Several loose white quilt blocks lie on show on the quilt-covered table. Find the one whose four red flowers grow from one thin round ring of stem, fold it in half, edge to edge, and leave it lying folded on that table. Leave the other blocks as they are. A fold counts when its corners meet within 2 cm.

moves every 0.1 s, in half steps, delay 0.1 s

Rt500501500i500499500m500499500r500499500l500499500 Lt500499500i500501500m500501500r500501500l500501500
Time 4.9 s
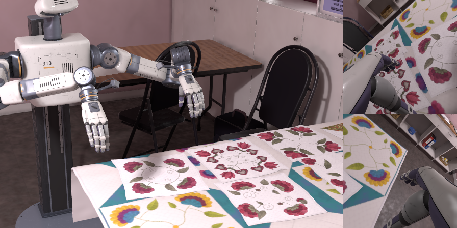C521 R445679651500600500542500409096t515488623i521606624m504606625r487607622l472604602e352645668 L520681736500600500458500591096t515512623i521394624m504394625r487393622l472396602e506676828

R509508513500502500500t500512501i500488501m500488500r500488500l500491505 L502508485t500489501i500512501m500512500r500512500l500509505
R525518534500504500500t500509501i500492501l500492504 L507518462500504500500t500491501i500508501r500512500l500508504
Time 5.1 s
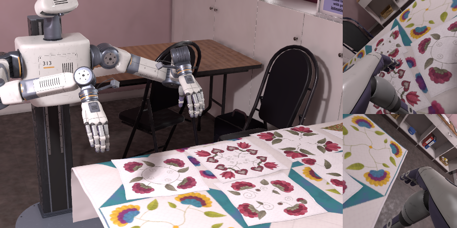C521 R445679651500600500542500409096t515489623i521604625m504605625r487606622l472603603e352645668 L520681735500600500458500591096t515511623i521396625m504395625r487394622l472397603e506676828

R542534554500504500500t500507501i500494501m500495500r500495500 L511530440500506500500t500493501i500506500m500505500r500505500
R551544564500506500500i500499500m500501500r500497500l501497501 L513540427499506499500m500499500r500503500l501503501
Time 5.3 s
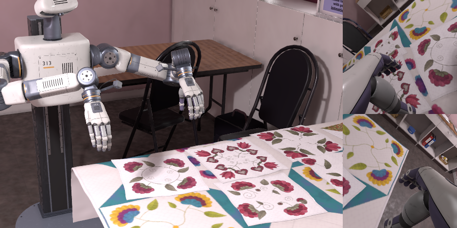C521 R447681655500600500541500409084t515497624i521596625m504596625r487596622l472596607e354646669 L521683731500600500459500591084t515503624i521404625m504404625r487404622l472404607e507674827

R551552567500506500500t500508501i500495500m500499500 L515548423497506500500t500491501i500505501m500501500
R548554567499508499500t500502500i500498500m500496500 L512552423497506500500t500499500i500501500m500501500
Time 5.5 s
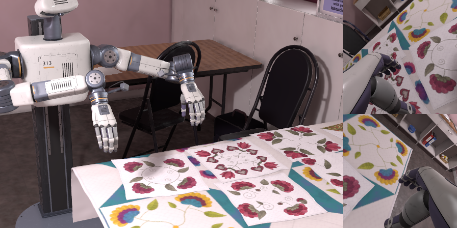C521 R453686662500600500539500408083t515498625i521595626m504597625r488595622l473592608e359647670 L522687724500600500461500592083t515502625i521405625m504403625r488404622l473408608e509670824

R546562564499508499500t500511501i500496501l499503499 L509558425497508500500t500491501i500506501m500503500l499497499
R546568561499508501500t500498500i500501500m500499500 L509564428497508500500t500503500i500499500m500501500
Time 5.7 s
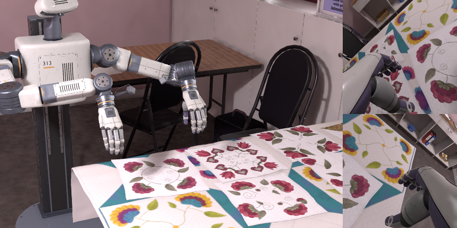C521 R457691669501600500537499407077t515502625i521593626m504594625r488594622l473592608e365650673 L524692716500600500463500593078t515498625i521407626m504404625r488406622l473408608e510672818

R542572554499506501500t500507500i500495500m500498500e552516529 L510568435499508499500t500493500i500503500m500503500
R539576553500506500500t500495499i500503499m500500499 L509572441499506499500t500504499i500498499m500501500
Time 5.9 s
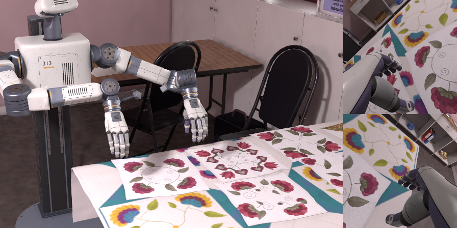C521 R461698674500600499534499406074t515504625i521592626m504594625r488594622l472594607e370653676 L525699709500600499466501594075t515497625i521408626m504405625r488406622l472406607e510677812

R531570542499506499500t500504500i500499500m500498500 L506568452499506499500t500496500i500502500m500502500
R523558533t500494499i500503499m500501500 L505556463t500505499i500498500m500500499
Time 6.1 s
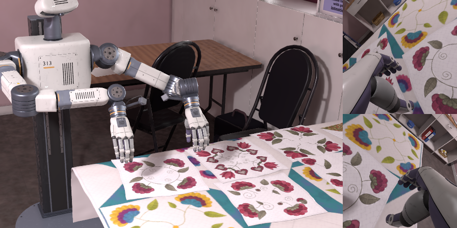C521 R465706679500600499532499405073t515505625i521592626m504593625r488594622l472595607e375654679 L526706704500600499468501595073t515496625i521408625m504407625r488406622l472405607e508682806

R514538519499504499500i500501500 L504536478497504500500m500500499
R505518509500502500500 L502516490m500499500
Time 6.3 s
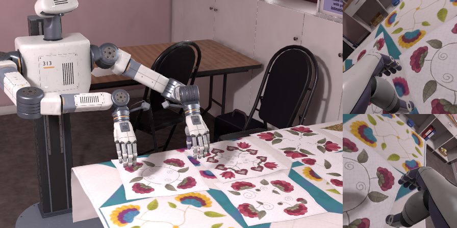C521 R467711682500600499531499405074t515504625i521592625m504593625r488594622l472595607e379657682 L527711700500600499469501595074t515497625i521408626m504407625r488406622l472405607e507685803

hold
hold
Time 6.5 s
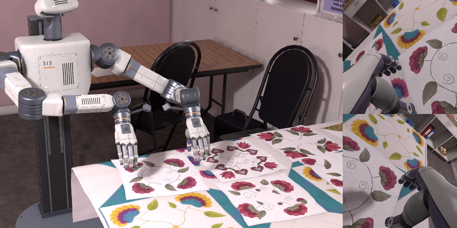C521 R467713683500600498530498405078t515501624i521593626m504593625r488594622l472595607e380658683 L527713700500600498470502595077t515499624i521407626m504406625r488406622l472405607e506686802

R500498500
hold
hold
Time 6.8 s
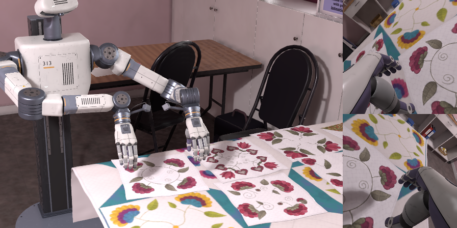C521 R467712683500600499530499405078t515500624i521593626m504593625r488594622l472595607e380658683 L527712700500600498470502595078t515499624i521407626m504406625r488406622l472405607e506686802

R497514500 L497514500
R494536500 L496536498
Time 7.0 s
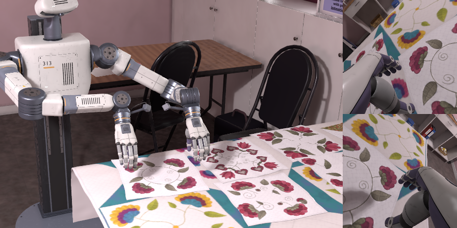C521 R467712683500600499530499405078t515500624i521593626m504593625r488594622l472595607e380658683 L527712700500600498470502595078t515499624i521407626m504406625r488406622l472405607e506686802

R492554499500502500500 L492554497
R493558498 L492558497500502500500
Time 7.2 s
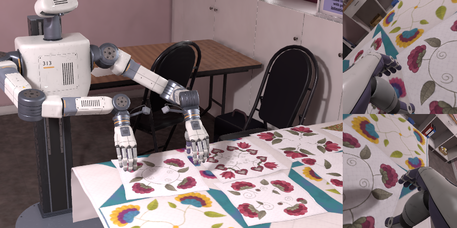C521 R467717683500600499530499405078t515500624i521593626m504593625r488594622l472595607e379660683 L526717700500600498470502595078t515499624i521407626m504406625r488406622l472405607e506687803

R494554500 L493554498
R497546500 L497548500
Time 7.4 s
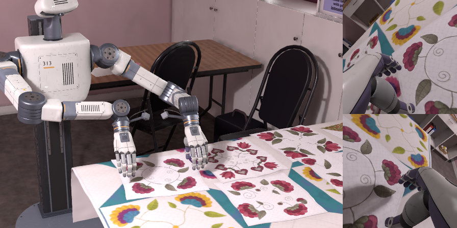C521 R466722683500600499529499404078t515500624i521593626m504593625r488594622l472595607e379663683 L525722699500600498471502596078t515499624i521407626m504406625r488406622l472405607e505689803

R499538501e498528507 L499538499
R500530500e497530508 L500532500
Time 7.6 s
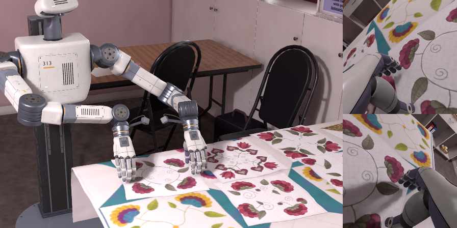C521 R466727683500600499530499404078t515500624i521593626m504593625r488594622l472595607e379665684 L525727699500600498471502596078t515499624i521407626m504406625r488406622l472405607e504691803

R500520500e498524507 L500518500
L500508500
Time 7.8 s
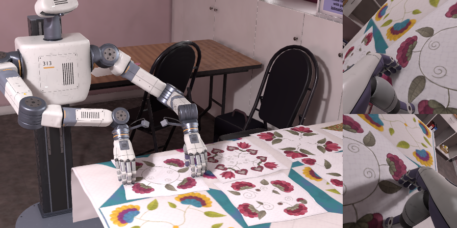C521 R466729683500600499530499404078t515500624i521593626m504593625r488594622l472595607e379668684 L525729699500600498471502596078t515500624i521407626m504406625r488406622l472405607e503692804

hold
Lm500501500
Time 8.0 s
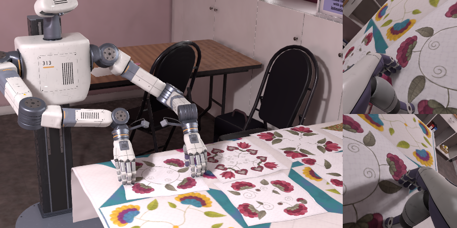C521 R466729683500600499530498404078t515500624i521593626m504593625r488594622l472595607e379669685 L525729699501600498471502596078t515499624i521407626m504406625r488406622l472405607e503692804

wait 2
L500506500
Rt500509501i500494500m500493501r500493500l500494502 L500504500t500491501i500506500m500508501r500507500l500506502
Rt500513500i500489499m500488500r500488500l500489502 Lt500487500i500511499m500512500r500512500l500511502
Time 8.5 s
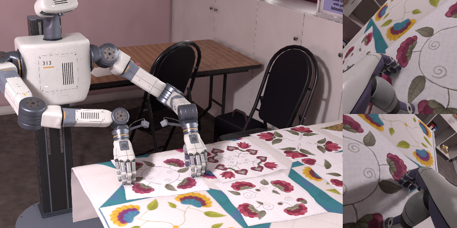C521 R466729683500600499530499404078t515500624i521593626m504593625r488594622l472595607e379669685 L525729699501600498471502596078t515500624i521407626m504406625r488406622l472405607e503692803

Ri500489500m500488500r500488500l500490501 Li500511500m500512500r500512500l500510501
Rt500512500i500488500m500488500r500488500l500488500 Lt500489500i500512500m500512500r500512500l500512500
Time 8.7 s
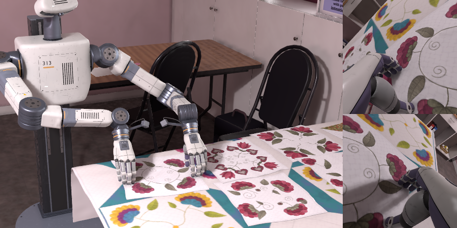C521 R466729683500600499530499405071t515503624i521588625m504589626r488587622l472588609e379669685 L525729699501600498471502596069t515496624i521413625m504412626r488412622l472412609e503692803

Rt500512500i500488500m500488500r500488500l500488500 Lt500488500i500512500m500512500r500512500l500512500
Rt500512500i500488500m500488500r500488500l500487500 Lt500488500i500512500m500512500r500512500l500513500
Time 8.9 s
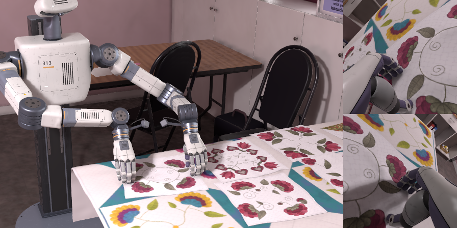C521 R466729683500600499530499405059t515508624i521581625m504583625r488580622l472582609e379669685 L525729699501600498471502596057t515492624i521419626m504419625r488420622l472418609e503692803

Rt500511500i500488500m500488500r500488500l500488500 Lt501489500i500512500m500513500r500512500l500512500
Rt500511500i500488500m500487500l500495500 Lt501489500i500511500m500513500r500511500l500505500
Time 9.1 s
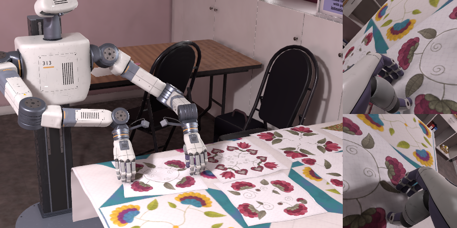C521 R466729683500600499530499405047t515512624i521573625m504575626r488572622l472573609e379669685 L525729699501600498471502596045t514487624i521428625m504426626r488428622l472427609e503692803

Rt500512500i500494500m500489500r500494500l500495500 Lt500489500i500506500m500506500r500505500l500505500
Rt500498500i500494500m500494500r500496500 Lt500488500i500504500m500506500r500503500
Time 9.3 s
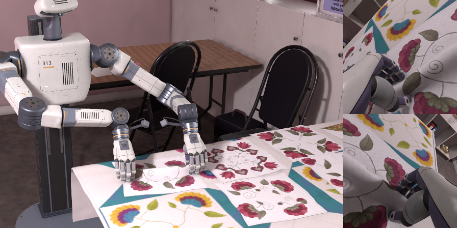C521 R466729683500600499530499405037t515516625i521567626m504569626r488565622l472567609e379669685 L525729699501600498471502596034t515482625i521435626m504433626r488435622l472433609e503692803

Rt501509499i500494499m500497499r500494500l500493500 Lt500492499m500502499r500504500l500505500
Rt502523494i500487496m500494497r500494500l500494500 Lt501485496i500510497m500507497r500508500l500508500
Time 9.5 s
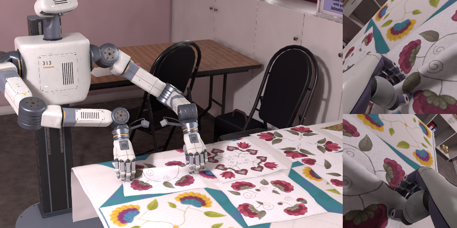C521 R466729683500600499530499405031t515518625i521564626m504563626r488563622l472565609e379669685 L525729699501600498471502596027t515478625i521437626m504436626r488437622l472435609e503692803

Rt503535489i499482493m500491496 Lt503473491i499516495m500511496r500508500l500508500
Rt503534488i499483494m500491497r500496500l501497500 Lt503470489i499517494m500511497
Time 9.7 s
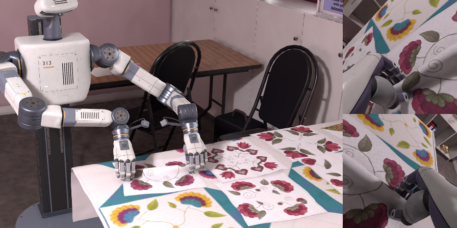C521 R466729683500600499530499405022t515523624i521559625m504561625r488559622l472560609e379669685 L525729699501600498471502596019t515473624i521440625m504438625r487441622l472439609e503692804

Rt502520492m500493498r500496500l500496500 Lt502480492r500503500l501503500
Rt502517493i499488496r500496500l500496500 Lt501486495i500510496m500505499r500503500l501503500
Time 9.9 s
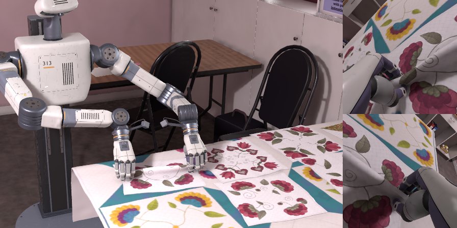C521 R466730683500600499530499404000t516539620i521553623m504555622r488556622l472559609e378669685 L525729699500600498471502596000t516461621i520447623m504445623r487446622l472444609e503692803

Rt501514495i499488496m500497500r500496500l500495500 Lt501492498i500509498m500504500r500503500l500503500
Rt501509498i500490498m500498501r500496500l500496500 Lt500496500i500507499m500503500r500503500l500503500
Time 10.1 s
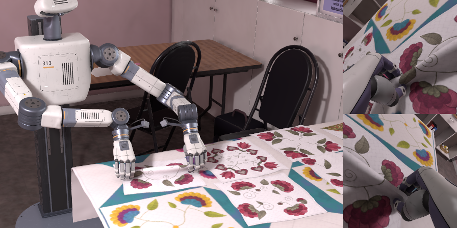C521 R466729683501600498530498404000t516539621i521553624m504552622r488554622l472556609e378669685 L525729699501600498471502596000t516460621i521446624m504446624r487447622l473445609e503692804

Rt501505500i500493499m500499502r500496500l500496500 Lt499499500i499506499r500504500l500504500
Rt500502500i500494499r500496499l500496500 Lt499500500i499505499m501502500r500504500l500504500
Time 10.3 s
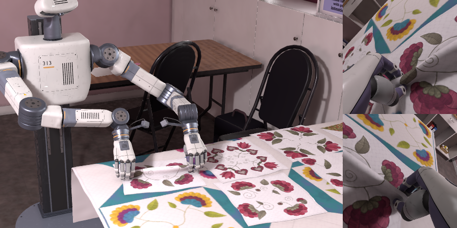C521 R466729683501600498530498404000t516538621i520552624m504552623r487551622l472553609e379669685 L525729699501600498471502596000t517461622i521447625m504447624r487449622l472447609e503692804

Rt500506498i499493498m500497500 Lt499497500i499506499m501503500
R500504500t501517493i499487495m501494498r500498500 Lt501486495i499511496m501506498
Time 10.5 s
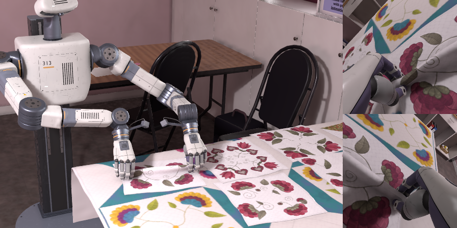C521 R466729683501600498530498404000t516537623i521551625m504552624r487549622l472551609e378669685 L525729699501600498471502596000t516463622i521448625m504447624r487451622l472450609e503692804

R500502500t503527488i498482492m501492497 L500502500t503474488i499517492m500509496
Rt503528487 Lt503472487i498518492m500509496
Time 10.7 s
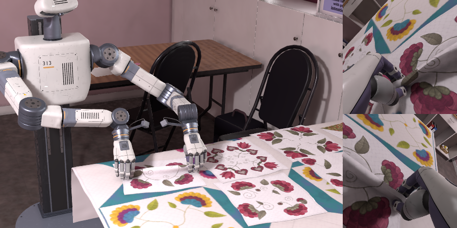C521 R466729683501600498530498404000t516536623i521550625m504550624r487548621l472549609e378669685 L525729699501600498471502596000t516463623i521449625m505448625r487453622l472451609e503692804

Rt503528487i498482492m500493497 Lt503472487
Rt502529486i497481491m500493497 Li499520491m501508496
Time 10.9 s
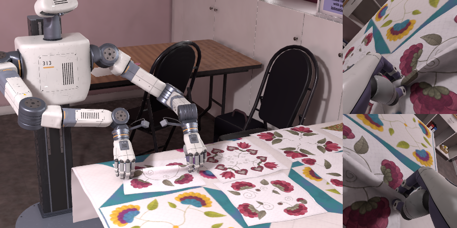C521 R466729683500600498529498404000t517537623i522550625m505548624r487547622l472549609e378669685 L525729699501600498471502596000t516462623i520448625m504450624r487453622l472451609e503692804

R500502500i497480491 L500502500t503472487m501508497
R499498499t503530486m501493497 L500498500t503471486m501508496
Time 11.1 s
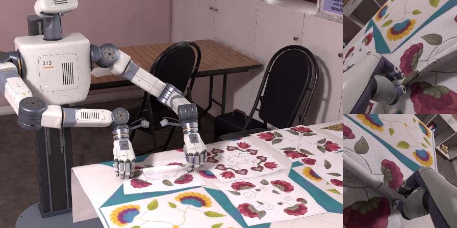C521 R466729683501600498530498404000t516537623i521550625m504548624r487547622l472549609e379669685 L525729699501600498471502596000t517461623i523449626m504451624r487453622l472451609e503692804

R499492499i498479490m501493497 L501492501503500500500t503471486i497521490m501508496
R498472504503500500500t503531485m500492496 L501472504504500502500i497522490m501509496
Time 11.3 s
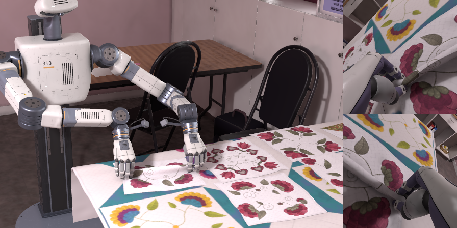C521 R466729683501600498530498404000t516537623i521549625m505547624r487547622l472549609e378669685 L525729699500600498471502596000t516461623i522448626m504452624r487453622l472451609e503692804

R498450510507500502500 L499450508507500502500
R493428519511500504500t503532485 L497428518510500502500
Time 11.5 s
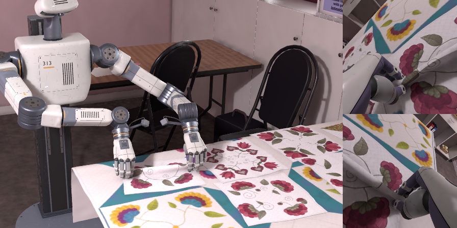C521 R466727683500600499530499404000t516537623i521549625m504547624r487547622l472549609e378668684 L525727700500600499471501596000t515461623i521448626m504452624r487453622l472451609e503691803

R491416529515500505500m502493497 L491418529517500504500t504470485i498522489m502508496
R488416540521500506500 L489414542521500506500t504469485
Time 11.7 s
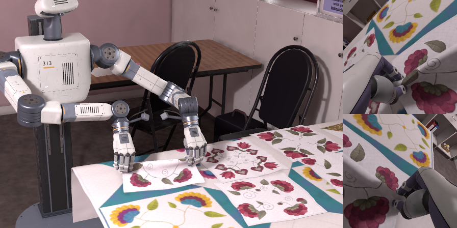C521 R465720685499600502529503404000t516537623i522549625m503545624r487547622l472549609e378664683 L525720701499600502471498596000t515461623i521449626m503453624r487453622l472451609e505688803

R486418550525500507500t503532485e502444490 L487416552525500507500m501509495
R484426557525500507500e502428490 L485426559525500507500
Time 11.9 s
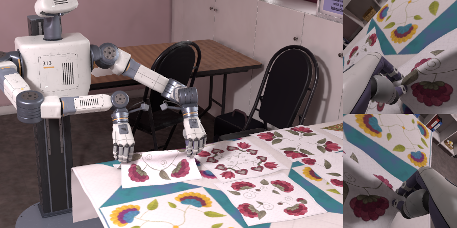C521 R464712689497600509529509405000t516538623i522550626m503545624r487547622l472549609e378660682 L523712705497600509471491595000t516461623i521449626m506452625r487453622l472451609e507684803

R484436560519500507500e506422495 L484436560521500506500
R485454553515500505500e503438497 L485454553515500505500
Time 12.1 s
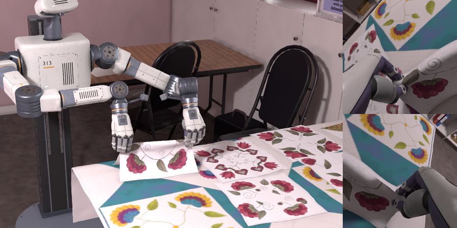C521 R462704694495598517529518406000t516538624i522550626m503545624r487547622l472549609e379654681 L521704711495598517471482594000t517461623i521448626m507452625r487453622l472451609e510680803

R489470539511500504500 L489470542511500504500
R494486521 L494484524
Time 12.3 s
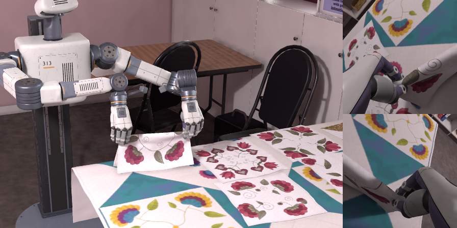C521 R460699700493597522529523407000t516538624i522550626m503545624r487547622l472549609e379647681 L520699717493597522471477593000t517461623i521448626m507452625r487453622l472451609e511677805

hold
hold
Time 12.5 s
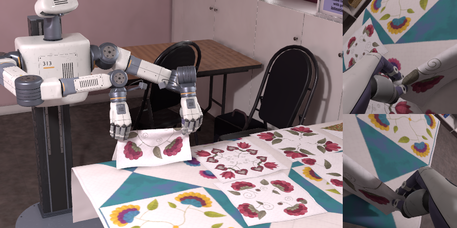C521 R460697703493597525528526408000t516538624i522550626m503545624r487547622l472549609e379645681 L519697720493597524471475592000t517461623i521448626m507452625r487453622l472451609e511675806

R500500500
hold
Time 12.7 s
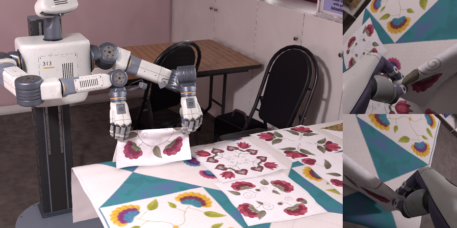C521 R460697703493597525528526408000t516538624i522550626m503545624r487547622l472549609e379645681 L519697720493597525472474592000t517461623i521448626m507452625r487453622l472451609e511675806

R502508490 L502508490
R506518476 L507518475
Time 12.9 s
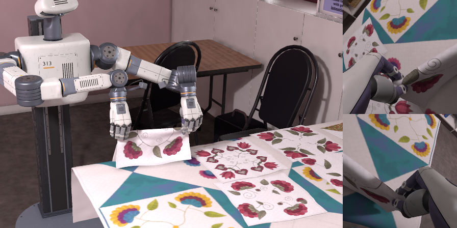C521 R460697703492597525528526408000t516538624i522550626m503545624r487547622l472549609e379645681 L519697720493597525472474592000t517461623i521448626m507452625r487453622l472451609e511675806

R513532454 L513530454
R518538436 L518538436
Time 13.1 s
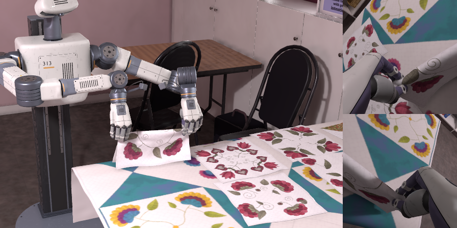C521 R460699701492597525528526408000t516538624i522550626m503545624r487547622l472549609e379646681 L519698718492597525472474592000t517461623i521448626m507452625r487453622l472451609e511676804

R522544422496500498500 L522544425496500498500
R521546418489500496500 L523546418489500496500
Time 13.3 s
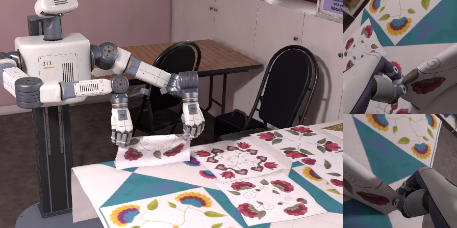C521 R462702696492597525528526408000t516538624i522551626m503545624r487547622l472549609e379648681 L521702712492597525472474592000t517461623i521448626m507452625r487453622l472451609e510679798

R522550419485500495500 L523552418485500495500
R522556422482500495500e504540507 L522556422482500495500
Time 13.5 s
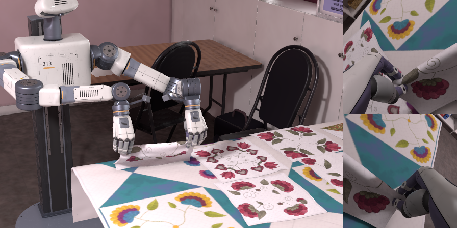C521 R464707687493597522529523407000t516538624i522551626m503545624r487547622l472549609e379649681 L524707704493597522472477593000t517461623i521448626m507452625r487453622l472451609e509681792

R521558428479500494500e508554512 L521558428479500494500
R520558435478500493500 L520558435478500493500
